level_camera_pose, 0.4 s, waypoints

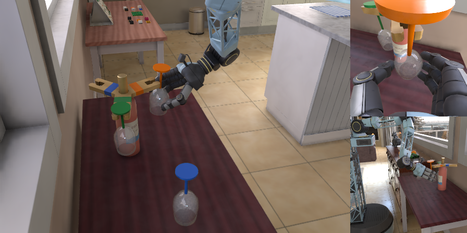R -47 524 936, -80 53 -29, -39 -8 92, 66, tips 0 -47 176, 30 37 178, 0 43 178, -30 36 178. Camera 695, 0 54 84, 100 0 0
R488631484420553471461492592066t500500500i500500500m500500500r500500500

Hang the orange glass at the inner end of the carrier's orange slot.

R483632480420553472462492592051t500509499i500497499m500492499r500497499
